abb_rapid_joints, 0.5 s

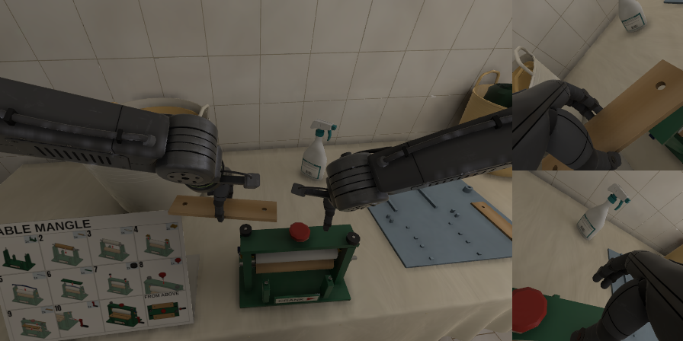R joints 136 39 -141 132 67 -66 117, 457 -192 271, -1 1 -100, 91 -42 -1, 62, tips 12 2 104, 20 76 106, 5 76 105, -8 34 56, -18 33 50. L joints 126 27 -115 121 82 -64 88, 450 35 322, -10 2 -99, -98 14 10, 47, tips 13 -10 104, 20 -70 106, 5 -70 105, -8 -36 47, -18 -35 43. Torso joints 747. Base. Camera 139 -7 664, 77 -6 -63, -7 -100 0
T_ROB_R: MoveAbsJ [136.3,38.6,-141.2,132.3,67.0,-66.3,117.3], vmax, fine, tool0;
T_ROB_R: g_MoveTo 61.6;
T_ROB_R: Set_thumb [12.4,2.0,104.4];
T_ROB_R: Set_index [20.3,76.1,105.6];
T_ROB_R: Set_middle [5.3,76.2,105.4];
T_ROB_R: Set_ring [-8.0,33.9,55.7];
T_ROB_R: Set_little [-17.6,32.6,49.8];
T_ROB_L: MoveAbsJ [126.2,27.5,-115.0,121.5,81.5,-64.4,87.6], vmax, fine, tool0;
T_ROB_L: g_MoveTo 46.9;
T_ROB_L: Set_thumb [12.8,-10.2,103.9];
T_ROB_L: Set_index [19.6,-69.6,105.6];
T_ROB_L: Set_middle [4.8,-69.8,105.3];
T_ROB_L: Set_ring [-8.1,-35.7,47.2];
T_ROB_L: Set_little [-18.3,-35.2,42.6];
Set_torso [746.9];
Set_base [0.0,0.0,0.0];

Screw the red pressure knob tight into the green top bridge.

T_ROB_R: MoveAbsJ [140.1,65.0,-143.2,133.3,62.3,-59.1,77.3], vmax, fine, tool0;
T_ROB_R: g_MoveTo 61.9;
T_ROB_R: Set_thumb [12.5,1.9,104.4];
T_ROB_R: Set_index [20.2,76.3,105.6];
T_ROB_R: Set_middle [5.3,76.9,105.3];
T_ROB_R: Set_ring [-8.0,33.9,55.2];
T_ROB_R: Set_little [-17.4,32.6,49.9];
T_ROB_L: MoveAbsJ [120.4,12.9,-114.6,112.9,81.1,-66.3,99.0], vmax, fine, tool0;
T_ROB_L: g_MoveTo 32.1;
T_ROB_L: Set_thumb [14.2,-29.3,100.9];
T_ROB_L: Set_index [19.0,-59.9,104.7];
T_ROB_L: Set_middle [4.5,-60.1,103.6];
T_ROB_L: Set_ring [-8.2,-35.0,47.0];
T_ROB_L: Set_little [-18.1,-35.2,42.5];
